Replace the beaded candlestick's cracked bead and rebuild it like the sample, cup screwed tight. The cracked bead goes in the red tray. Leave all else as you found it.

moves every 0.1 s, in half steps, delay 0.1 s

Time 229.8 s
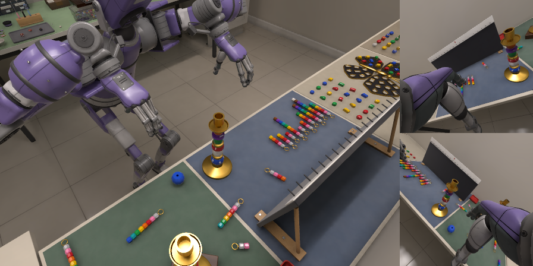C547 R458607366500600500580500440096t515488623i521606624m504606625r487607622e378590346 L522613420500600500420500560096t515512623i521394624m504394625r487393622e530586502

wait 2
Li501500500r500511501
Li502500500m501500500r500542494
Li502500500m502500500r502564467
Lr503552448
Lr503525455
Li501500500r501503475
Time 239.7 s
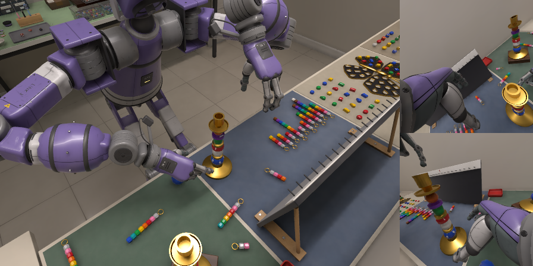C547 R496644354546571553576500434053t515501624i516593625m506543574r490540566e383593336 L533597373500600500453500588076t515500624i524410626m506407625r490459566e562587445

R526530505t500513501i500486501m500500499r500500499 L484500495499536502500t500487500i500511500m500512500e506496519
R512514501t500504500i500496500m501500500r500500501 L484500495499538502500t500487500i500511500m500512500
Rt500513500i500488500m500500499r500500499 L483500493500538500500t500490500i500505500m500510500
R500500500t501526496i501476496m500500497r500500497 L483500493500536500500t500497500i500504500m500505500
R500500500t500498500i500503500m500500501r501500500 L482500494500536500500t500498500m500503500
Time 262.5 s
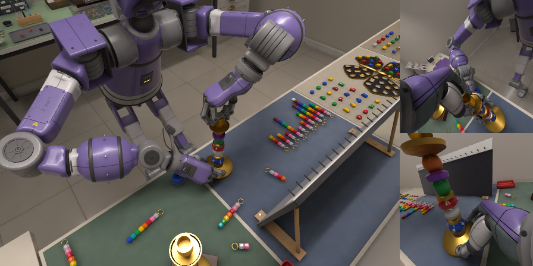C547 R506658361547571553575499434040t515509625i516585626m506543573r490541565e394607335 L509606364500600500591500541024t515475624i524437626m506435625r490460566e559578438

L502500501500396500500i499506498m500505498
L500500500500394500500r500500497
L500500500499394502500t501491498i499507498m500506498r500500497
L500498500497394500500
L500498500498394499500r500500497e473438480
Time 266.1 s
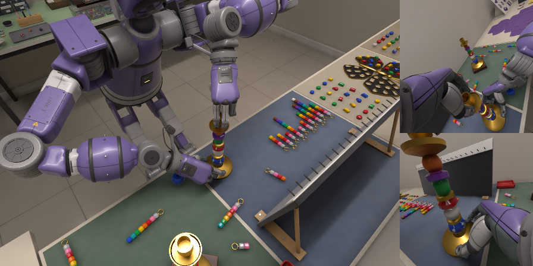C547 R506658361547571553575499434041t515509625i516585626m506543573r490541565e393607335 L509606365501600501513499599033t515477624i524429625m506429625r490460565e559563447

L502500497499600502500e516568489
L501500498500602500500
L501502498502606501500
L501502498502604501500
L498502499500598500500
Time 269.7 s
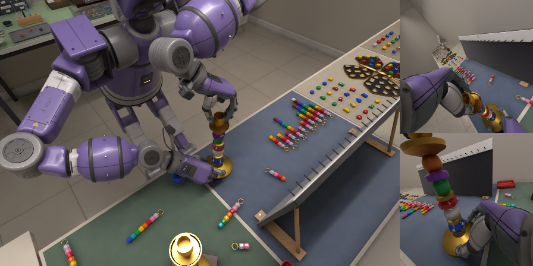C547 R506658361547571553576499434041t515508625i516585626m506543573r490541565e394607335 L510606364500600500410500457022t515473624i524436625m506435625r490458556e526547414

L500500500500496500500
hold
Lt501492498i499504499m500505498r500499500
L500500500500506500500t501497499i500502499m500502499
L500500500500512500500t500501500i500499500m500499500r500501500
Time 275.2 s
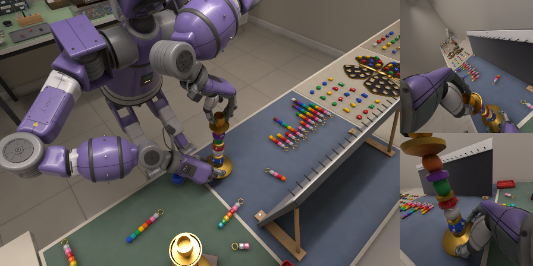C547 R506658361547571553575499434041t515509625i516585626m506543573r490541565e394607335 L510606364500600499414500449022t514473624i524437625m506437625r490458556e525546414

hold
Lt503491498i499504498m500506498r500499500
Rt500501500i499499500 L500500500500504500500t501496499i500502499m500502499
Rr500500499 L500500500500512500500t500501500i500499500m500499500r500501500
L501500498500538500500r500501500
L501500498502568501500t499502500i500498500m500498500
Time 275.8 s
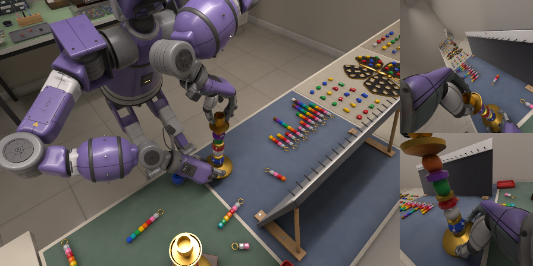C547 R506658361547571553575499434041t515509625i516585626m506543572r490541564e394607335 L510606364500600499411500455024t515474624i524435625m506435625r490458556e525546414

Rm500500499 L500500500500590500500t500502500i500498500m500498500
L500500500500602500500t500504500i500496500m500496500e552490554
L500500500500608500500i500496500m500496500r500500501
L500500500500610500500t500501500i500496500m500496500r500501505e581534562
L500502500500610500500
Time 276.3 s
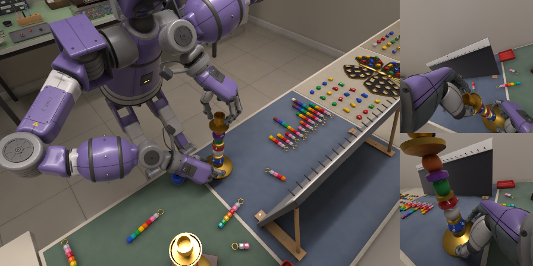C547 R506658361547571553575499434041t515509625i516585626m506543571r490541564e394607335 L510606364500600500413500549033t514478624i524430625m506430625r490458557e541546429

L502500501500610500500r500501506
L500500500500606500500r500501505e565548573
L500502500502606501500r500501505
L503502500502606501500r500500503
L503500500500606503500e534556538
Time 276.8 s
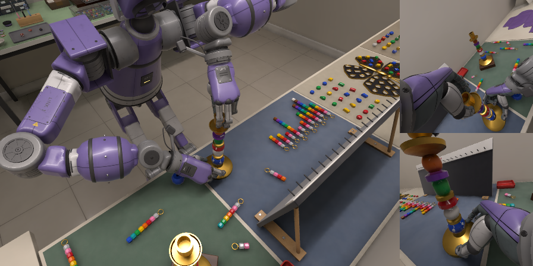C547 R506658361547571553575499434041t515509625i516585626m506543571r490541564e393607335 L510606364501600501494499600034t515478624i524429625m506429625r490460566e558561446

L503500500500604503500
L501500498500602503500e516568489
L502502497500602503500
Rm500500501 L501502498500606500500
L500500497500606500500
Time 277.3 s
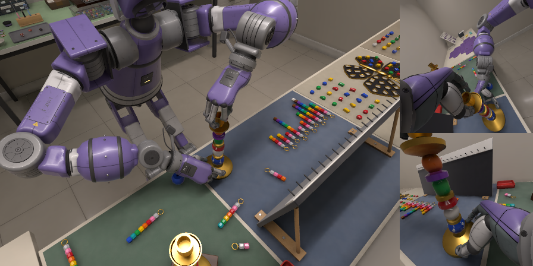C547 R506658361547571553575499434041t515509625i516585626m506543571r490541564e393607335 L510606364500600500577500563034t515477624i524429625m506429625r490460566e560576442

L498502499500598500500
L500502500500574500500
L500500500500536500500
hold
hold
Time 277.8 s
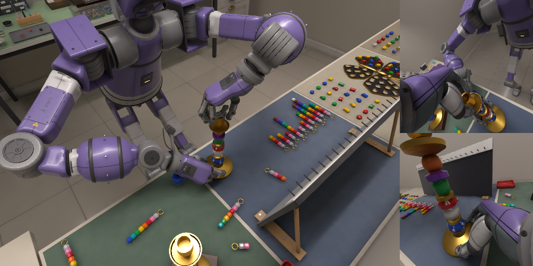C547 R506658361547571553575499434041t515509625i516585626m506543572r490541564e394607335 L510606364499600500599501516034t515477624i524429625m506429625r490460566e556580431

hold
L501502498500496500500t500495500i500504500m500505500
L501502498500492500500
L500502500500490500500i500504500m500505500
L500500500501490498500t500499500i500504500m500506500
L500500500501490498500t501501500i500504500m500506500
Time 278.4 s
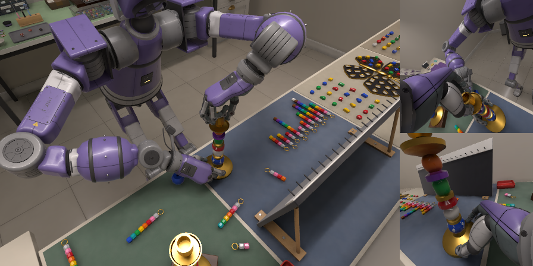C547 R506658361547571553575499434041t515509625i516585626m506543572r490541564e393607335 L510606364500600500598500521026t514474624i524433625m506434626r490460566e556580432

L500500500500486500500i500504500m500501499e507490515
L503500500500460500500i500505500
L503500500500432500500t500498500i500501500m500503499
L503500500498410499500t500494499i499502499m500506499r500500499
L503500500498396499500t501490498i499504498m500508498r500500497e517458562
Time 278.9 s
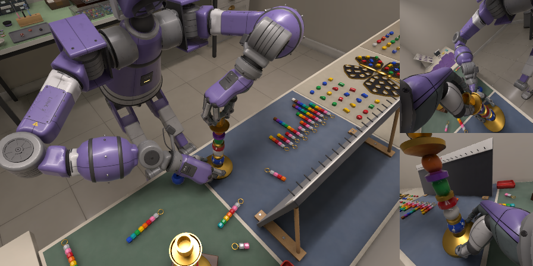C547 R506658361547571553575499434040t515509625i516585626m506543572r490541564e394607335 L510606364500600501583499556024t515475624i524436626m507435626r490460566e560576441

L502500501499394502500t501489497i499506498m499508497
L502500501499394502500r500500497
L500500500499394502500r500500497
L500498500498394499500m500508497e472438477
L500498500498394499500t500491498r500500497
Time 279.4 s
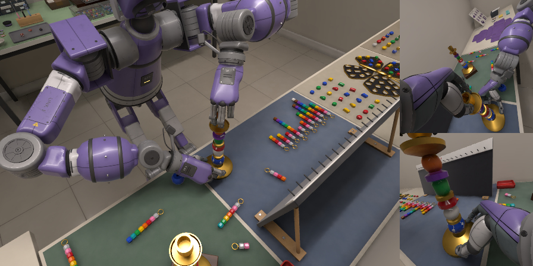C547 R506658361547571553575499434040t516509625i516585626m506543572r490541564e394607335 L510606364499600501501499600021t515473624i524436625m506436626r490460561e558563445

Ri499500500 L500500500500392500500e451440442
Rr500500501 L500500500500390500500r500499497
L500498500501388498500
L500498500501388498500e425464423
L500500500501388498500r500499498
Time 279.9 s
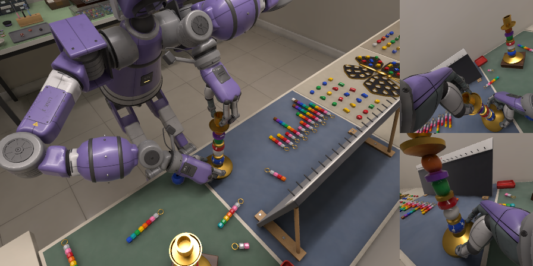C547 R506658361547571553575499434040t516509625i516585626m506543572r490541565e394607335 L510606364499600500417499556022t515473624i524437625m506436626r490459558e543551428

L500500500501390498500
L500500500501392498500e431486445
L500500500501398498500e428474457
L500498500501412498500e439474472
L500498500501442498500
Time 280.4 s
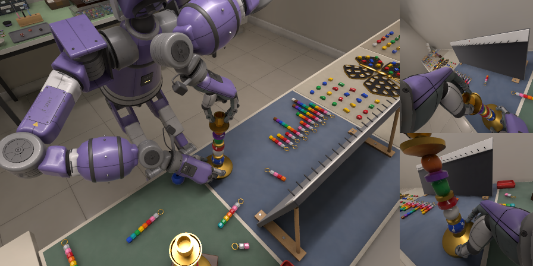C547 R506658361547571553575499434040t515509625i517585626m506543572r490541565e394607335 L510606364499600500404499472022t515473624i524437625m506436625r490458556e529547416

hold
L500500500500496500500
hold
Lt501491498i499503499m500506498r500499500
L498500499500506500500t500496499i500501499m500503499
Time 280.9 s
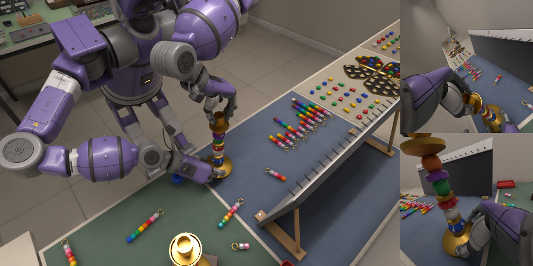C547 R506658361547571553575499434040t515509625i517585626m506543572r490541565e394607335 L510606364500600500415500448022t515473624i524437625m506436625r490458556e524546414

L500500500500514500500t500501500i500499500m500499500r500501500
L500500500500540500500i500499500m500499500r500501500
L501500498500568500500t499502500i500499500m500498500e526484532
L501500498499592502500t500502500i500498500m500498500
Rm500500501 L500500500499602502500t500504500i500496500m500496500
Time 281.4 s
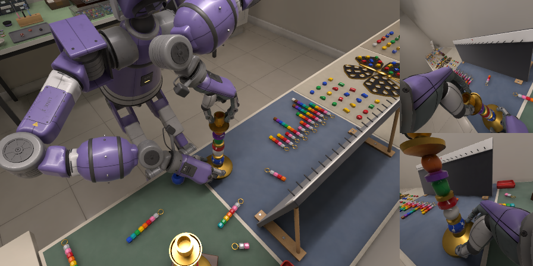C547 R506658361547571553575499434040t516509625i517585626m506543572r490541565e394607335 L510606364500600500400500491026t515476624i524435625m506434626r490458556e530544419

L500500500500610500500t500504500
L500500500500610500500t500501500i500496500m500496500r500501504e578530562
L500500500500610500500r500501505
L502500501500606500500r500501508
L502500501500608500500i499499500
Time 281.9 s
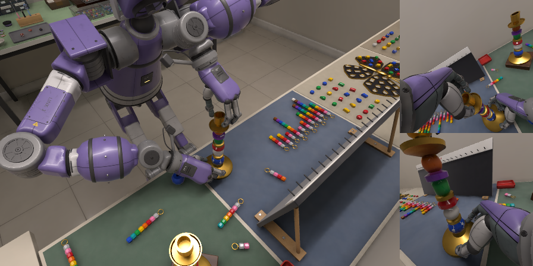C547 R506658361547571553575499434040t516509625i516585626m506543573r490541565e393607335 L510606364500600500440500580033t515478624i524430625m506429626r490459561e549551437

L502502501499606502500r500500504e557556567
L501502498500608503500r500500502
L501500498502604501500
L501502498502602501500
L501500498500598503500r500500501e516566492
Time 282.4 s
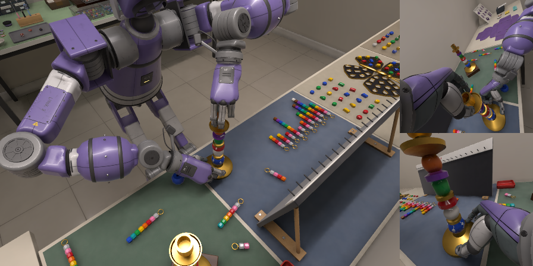C547 R506658361547571553575499434040t516509625i516585626m506543573r490541565e394607335 L510606365501600501531499595034t515478624i523429625m506429626r490459565e560566448

L502500497499602502500
L501502498500606500500
L501502498500606500500
L500502500500600500500
L500502500500574500500
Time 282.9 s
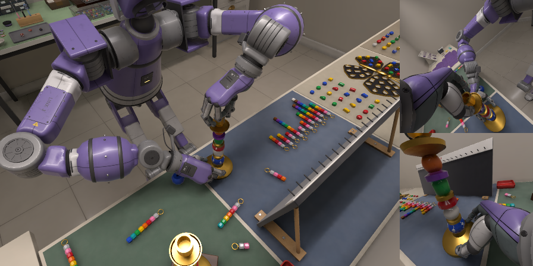C547 R506658361547571553575499434040t516509625i516585626m506543573r490541565e394607335 L510606364500600500595500531034t515478624i523429625m506429626r490459566e558579434

L498502499500536500500
L501500498
hold
L500500500
L500502500501498498500t500496500i500504500m500506499
L500502500501494498500
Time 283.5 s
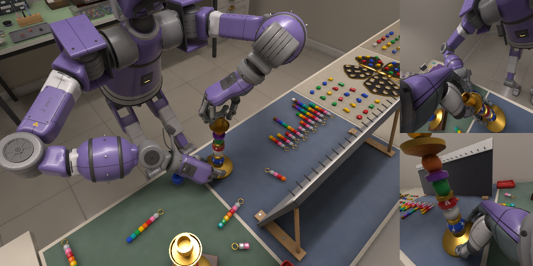C547 R506658361547571553575499434040t516509625i516585626m506543573r490541565e394607335 L510606364500600500599500516033t515477624i523429625m506429626r490459566e556580431

L500500500500490500500t500496500i500504500m500506499
L501500498500490500500t500496500i500504500m500505500
L501500498500490500500t500501500i500504500m500499500
L500500500500490500500i500504500m500499500
L502500501500474500500t500497499i500500499m500502499e513490527
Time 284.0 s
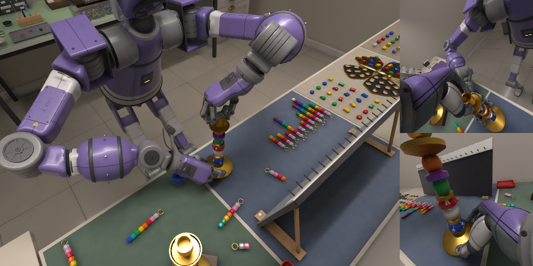C547 R506658361547571553575499434040t516509625i516585626m506543573r490541565e394607335 L510606364500600500597500524025t515475624i524435625m506434625r490459566e557580432

L503500500500446500500t501491498i500502499m500505499r500500498
Rt499500500 L503500500498420499500t501490498r500500497
L500498500498402499500t501491498i499504499m500506498e519466561
L500498500500394500500t501491498i499505499r500500497
L500498500499394502500t501491498r500500497e500444537
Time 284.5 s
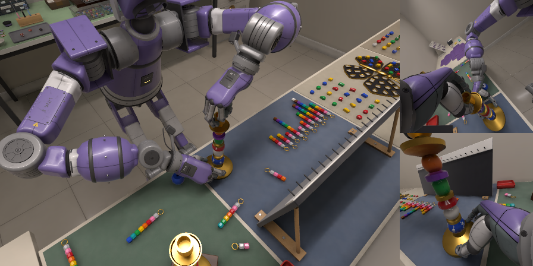C547 R506658361547571553575499434040t515509625i516585626m506543573r490541565e394607335 L510606364501600501563499577022t515472624i524435625m507435625r490459563e561572446

L498498499499396502500m499506498
L498498499499394502500r500500497
L498498499499394502500e468442466
L500498500500394500500r500499497
L501498498500392500500e446444435
